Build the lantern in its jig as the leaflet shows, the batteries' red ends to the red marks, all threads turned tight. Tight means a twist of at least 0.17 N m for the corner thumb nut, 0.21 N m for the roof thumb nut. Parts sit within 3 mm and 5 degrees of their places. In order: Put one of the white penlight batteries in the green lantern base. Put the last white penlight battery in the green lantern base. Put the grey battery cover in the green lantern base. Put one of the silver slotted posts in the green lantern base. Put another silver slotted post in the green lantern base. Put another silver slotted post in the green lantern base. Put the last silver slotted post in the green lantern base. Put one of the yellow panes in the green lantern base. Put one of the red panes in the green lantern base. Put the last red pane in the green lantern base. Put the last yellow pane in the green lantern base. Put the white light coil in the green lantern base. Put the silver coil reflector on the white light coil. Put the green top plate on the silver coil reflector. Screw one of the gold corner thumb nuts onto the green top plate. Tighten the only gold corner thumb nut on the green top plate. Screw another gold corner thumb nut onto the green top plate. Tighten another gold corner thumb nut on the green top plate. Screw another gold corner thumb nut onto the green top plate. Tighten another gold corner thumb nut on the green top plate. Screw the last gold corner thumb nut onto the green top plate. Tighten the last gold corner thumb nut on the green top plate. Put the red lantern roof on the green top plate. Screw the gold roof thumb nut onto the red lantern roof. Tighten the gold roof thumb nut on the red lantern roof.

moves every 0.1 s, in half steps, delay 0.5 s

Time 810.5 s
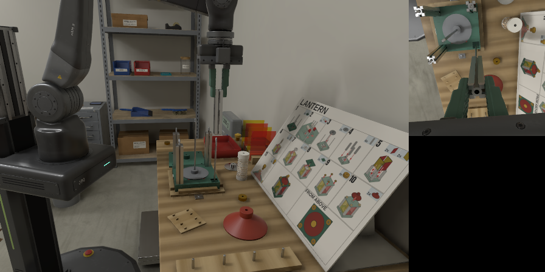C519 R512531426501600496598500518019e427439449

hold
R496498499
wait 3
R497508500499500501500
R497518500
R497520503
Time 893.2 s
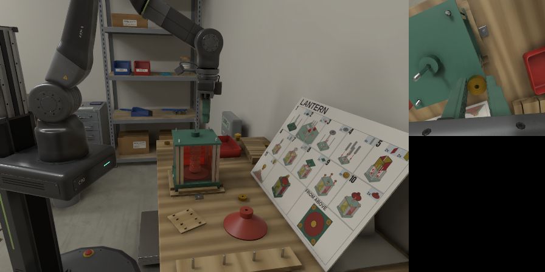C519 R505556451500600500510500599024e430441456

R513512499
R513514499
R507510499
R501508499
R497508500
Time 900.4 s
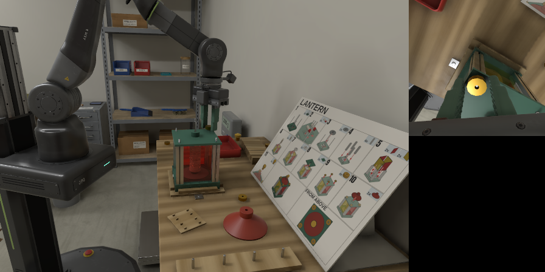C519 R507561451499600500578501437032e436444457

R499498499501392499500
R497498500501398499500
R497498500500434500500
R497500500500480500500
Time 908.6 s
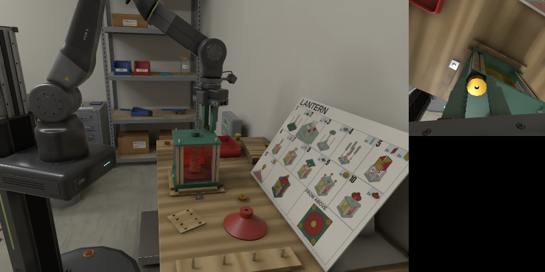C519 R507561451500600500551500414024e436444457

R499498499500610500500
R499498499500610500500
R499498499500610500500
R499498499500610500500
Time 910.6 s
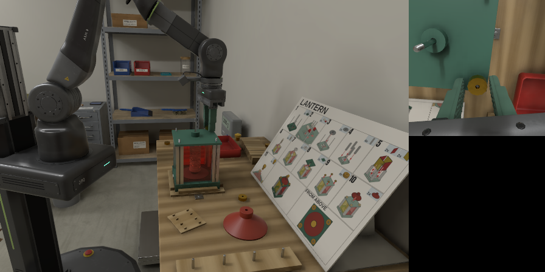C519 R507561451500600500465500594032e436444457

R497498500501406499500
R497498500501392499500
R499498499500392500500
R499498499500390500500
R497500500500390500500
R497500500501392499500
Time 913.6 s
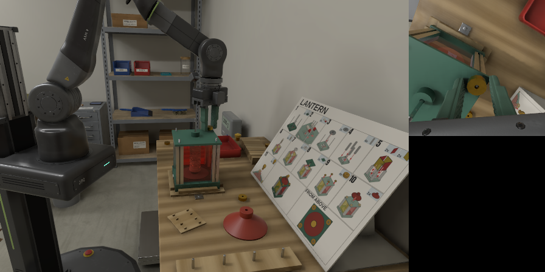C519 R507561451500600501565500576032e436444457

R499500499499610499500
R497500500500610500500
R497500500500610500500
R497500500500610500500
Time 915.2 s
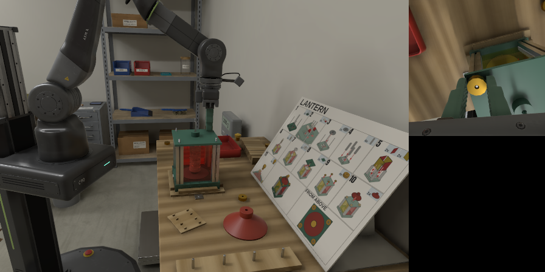C519 R507562451500600500491500400024e436444457

R499500499500610500500
R499500499500610500500
R499500499500610500500
R499500499500610500500
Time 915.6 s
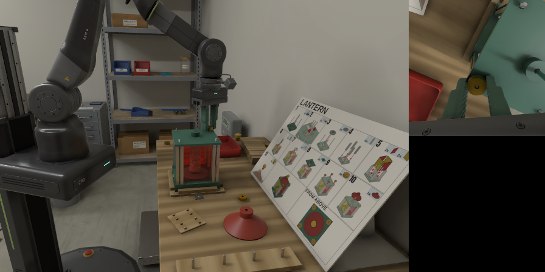C519 R507562451500600500420500440024e436444457

R499500499500610500500
R499500499500610500500
R499500499500602500510
R499500499500564500508
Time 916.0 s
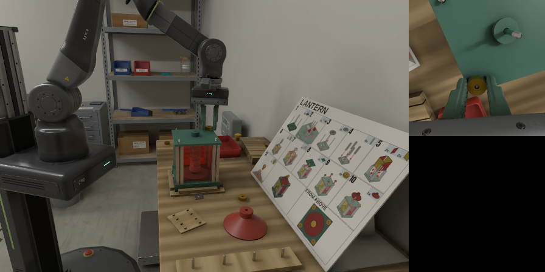C519 R507562451500600500402500519024e436444457

hold
hold
R497498500500500500500
hold
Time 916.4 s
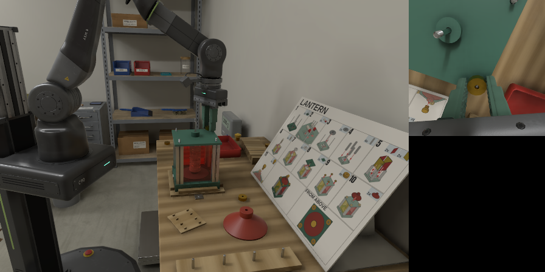C519 R507562451500600500448500585024e436444457

hold
hold
hold
R497498500500454500500
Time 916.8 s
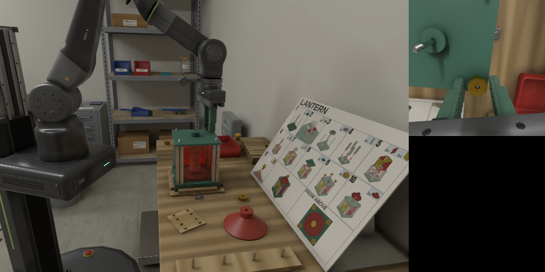C519 R507562451500600500465500594032e436444457

R497498500500406500500
R499500499500392500500
R499500499500392500500
R500498500500390500500
R499498501501390499500
R497498500503392500500
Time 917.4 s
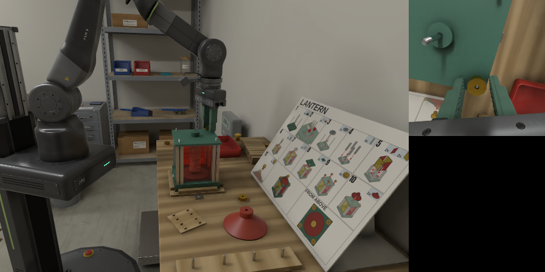C519 R507562451500600500443500582032e436444457

R496498499500392500500
R499500499500390500500
R499500499500390500500
R499498499500392500500
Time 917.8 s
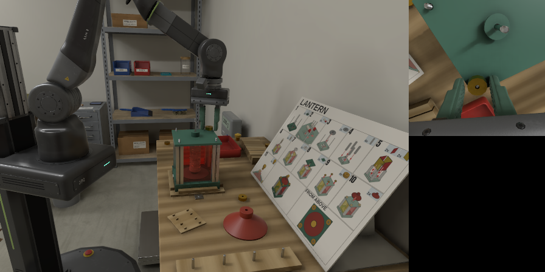C519 R507562451500600500401500514032e436444457

R497498500500392500500
R497498500500390500500
R497498500500390500500
R497498500501392499500
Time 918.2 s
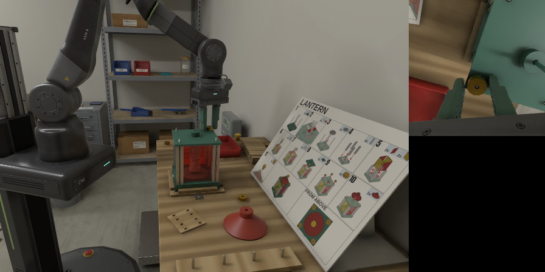C519 R507562451500600500423500436032e436444457

R499500499501392499500
R499500499500390500500
R499498499500390500500
R497498500500392500500
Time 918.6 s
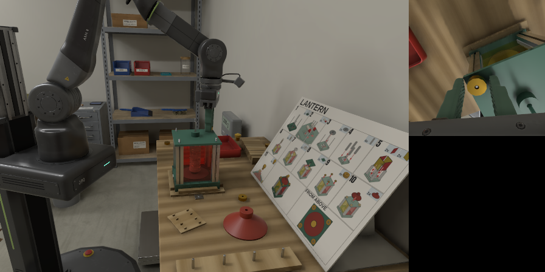C519 R507562451499600500496500400032e436444457

R497498500499392499500
R499498501501390499500
R497498500501390499500
R499500499500392500500
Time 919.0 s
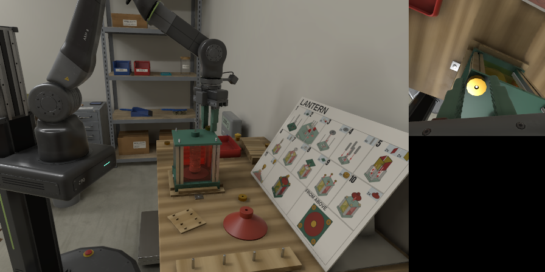C519 R507562451499600500578501437032e436444457

R499500499500392500468
R499498499500392500500
R497498500501398499500
R497498500501434499500
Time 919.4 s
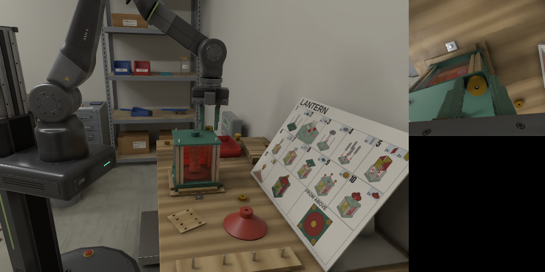C519 R507562451500600501600500505032e436444457

R497498500500480500500
R497498500500538500500
R497498500500584500500
R497498500500604500500
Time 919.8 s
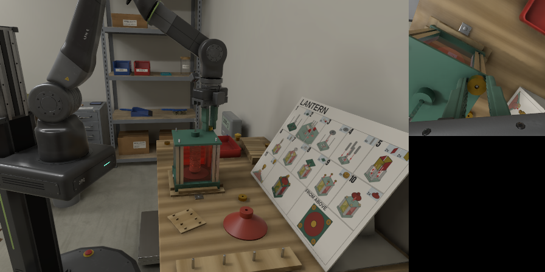C519 R507562451499600500565500576023e437444457

R497498500500608500500
R497498500500608500500
R497498500500606500500
R499498501499606501500
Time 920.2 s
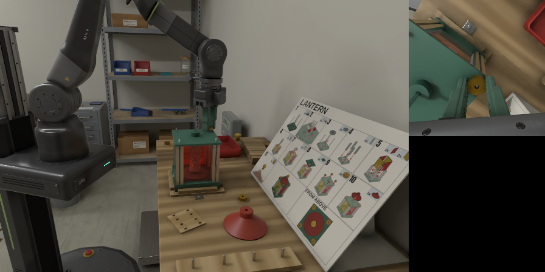C519 R507562451499600500566500575022e436444457

R499498501499608501500
R499498501500608500500
R499498501500608500500
R500498500500608500500
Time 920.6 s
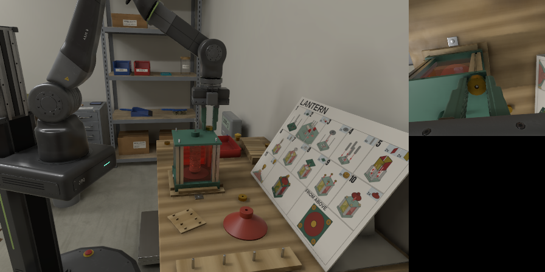C519 R507562451500600501600500503022e436444457

R500498500500608500500
R500498500500608500500
R500498500500606500500
R500498500500606500500
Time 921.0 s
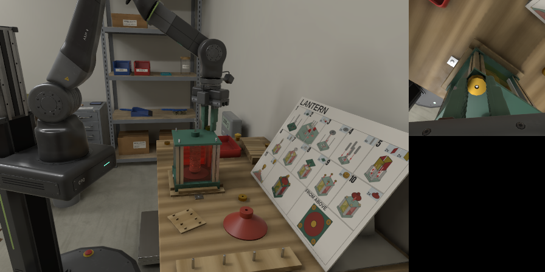C519 R507562451500600500571500429022e436444457

R500498500500608500500
R499498499500608500500
R499498499500608500500
R499498499500608500500
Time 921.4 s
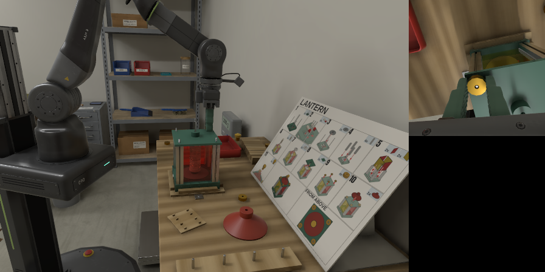C519 R507562451500600500496500400022e436444457

R499498499499608501500
R499498499499608501500
R499498499500600500500
R499498499500564500500
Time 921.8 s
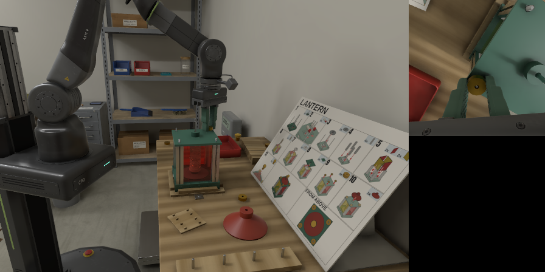C519 R507562451500600500418500443022e436444457

hold
hold
hold
R499498501500502500511
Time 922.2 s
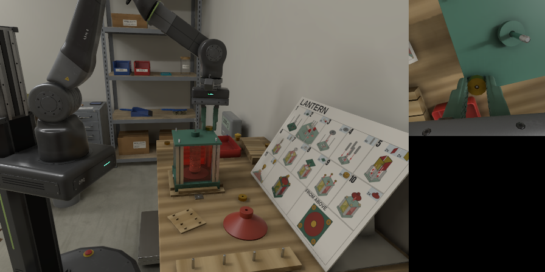C519 R507562451500600500400500509022e436444457

hold
hold
R497498500501502499500
hold
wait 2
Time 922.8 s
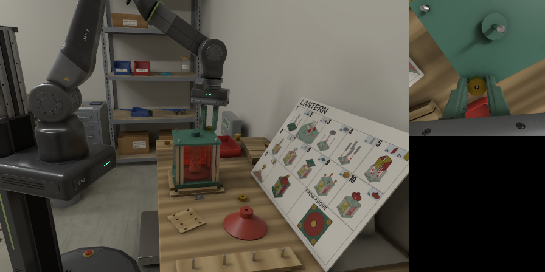C519 R507562451499600500404499527023e437444457

hold
R497474503500496500500
R493452507500490500505
R485458518499472499500
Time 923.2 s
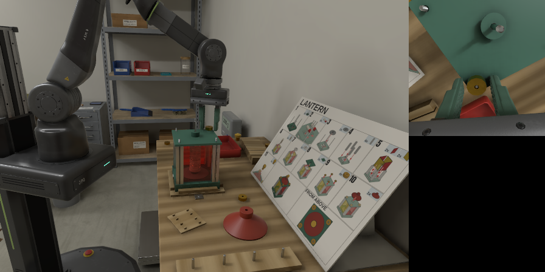C519 R507562451500600501404500528034e436444457

R476480533500452500500
R466504551500430500500
R459522561500414500500
R455530568500406500500
R455532568501404501500
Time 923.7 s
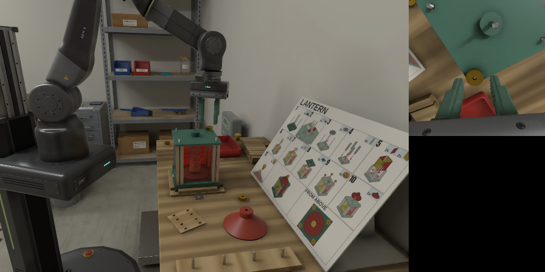C519 R506556452500600500402500522034e433442457

R455532568501404501500
R454532569501402499500
R452530568501402499500
R454530567501402501500
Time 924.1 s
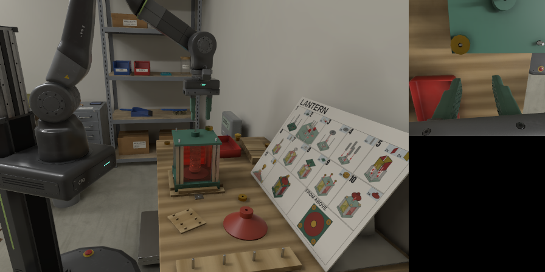C519 R499558464500600500406500466039e428440460

R455532568501404501500
R455530568503404500500
R454530567501402499500
R454530567500402500500
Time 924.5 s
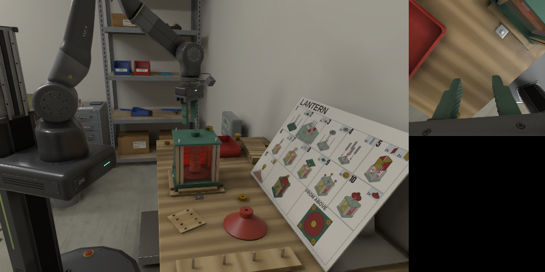C519 R489565479500600500454500411039e425440466

R455532568500404500500
R456530567501406501500
R459528561501412501500
R465526552503424500500
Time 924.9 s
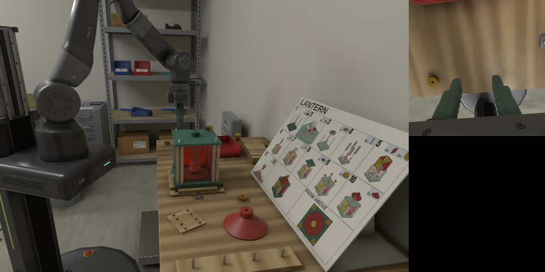C519 R479572494500600500527500404039e424441474

R473534535503444500500
R485542521500466500500
R493542510500484500500
R497536503
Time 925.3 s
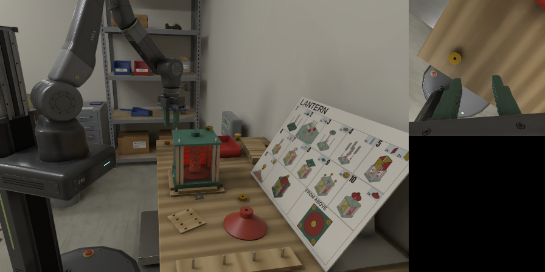C519 R469579510500600500584500446039e423444484

R499520496
R500506497
hold
hold
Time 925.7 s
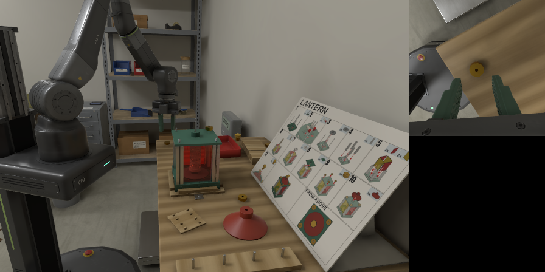C519 R464587517500600499598500481039e424448493

hold
hold
R500500497
hold
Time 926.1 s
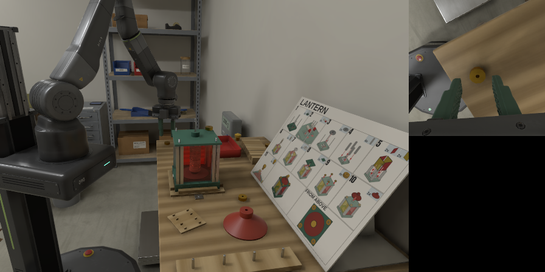C519 R464591517500600500598500481039e427450496

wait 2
R500518497
R499538496
R499540496500498500500
R499530499500498500476
R499518499
hold
R500500497
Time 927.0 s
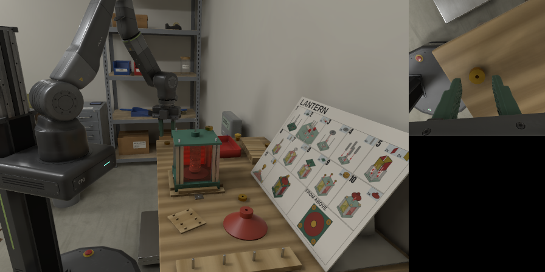C519 R465593517500600500598500481039e428451497

hold
hold
hold
hold
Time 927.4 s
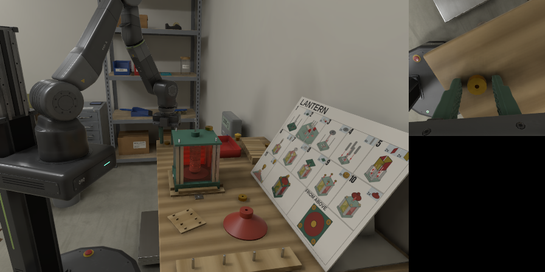C519 R464600517499600500598500482039e432456502

hold
R500474494501498499500
R501448484501492499500
R505436460500474500500
R512436436500458500500
R517436415500446500500
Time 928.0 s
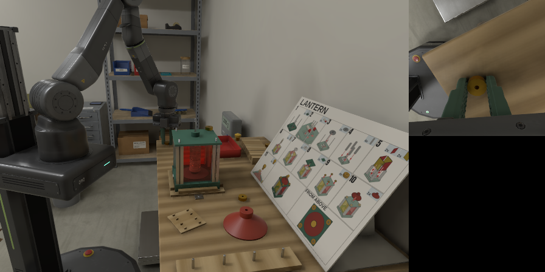C519 R465600517500600500598500482024e432456502

R519436404499438499500
R519436401499434499500
R519436398497432500500
R519436398497432500500
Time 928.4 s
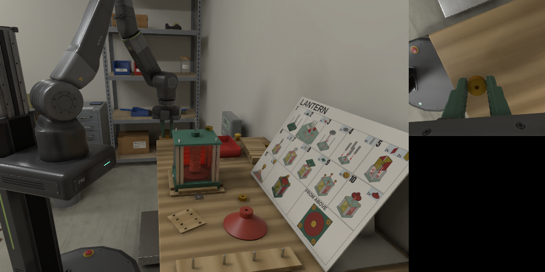C519 R466589511500600501600500496024e428450494

R521436399499434499500
R519436401499434499500
R519436401499434499500
R519438404500436500500
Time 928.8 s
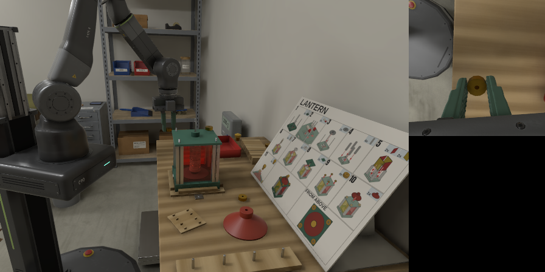C519 R471574487500600501588500548024e420439471

R519442409499440501500
R517452424497450500500
R514468441499460499500
R508496463499474499500
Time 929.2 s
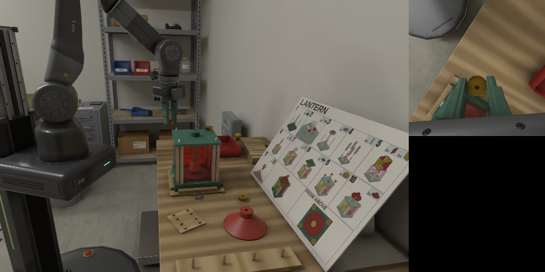C519 R474561468500600501559499581024e412436461

R506522480499486501500
R503536492499494501500
R500534497
R497520500
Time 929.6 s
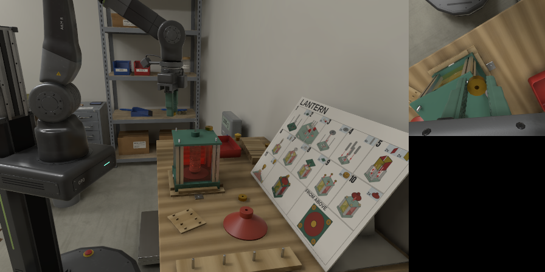C519 R478550450500600501521499598024e406434453

hold
hold
hold
hold
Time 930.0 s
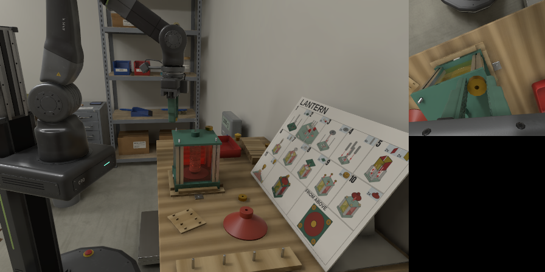C519 R479556446500600500512500599024e411435453

R508508500
R517516500
R514518500
R503514500
R499508499500500497500
hold
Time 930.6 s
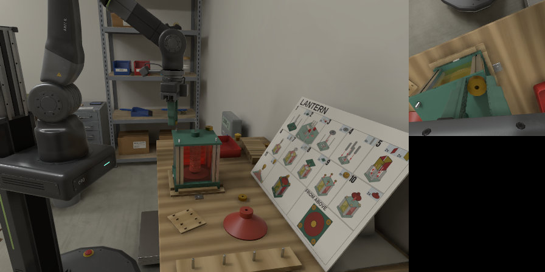C519 R479556446500600500512500599024e411435453

hold
hold
R499504501500502500500
R499508501500510500500
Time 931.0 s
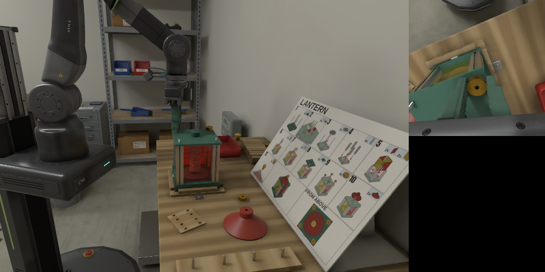C519 R482560446500600500512500599024e416436454

R500506500500548500500
R500504500501588501500
R500504500501606501500
R500504500500610500500
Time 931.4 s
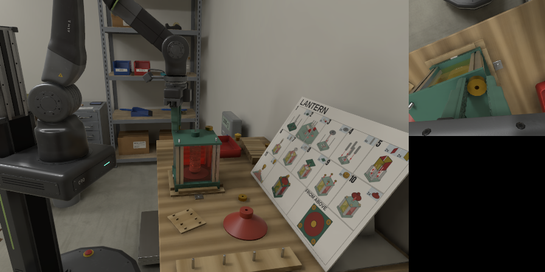C519 R482560446501600500512500599024e416436454

R500504500500610500500
R500504500500610500500
R500504500500610500500
R501504501500610500500
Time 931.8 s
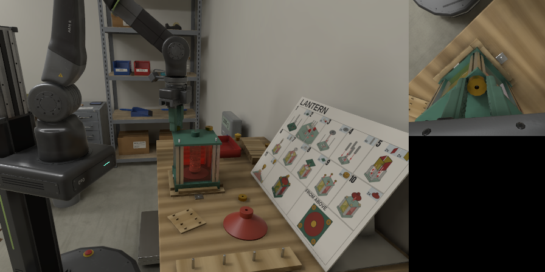C519 R482561446500600500554500584024e417436454

R501504501500610500500
R501504501501610499500
R501504501501610499500
R501504499500610500500
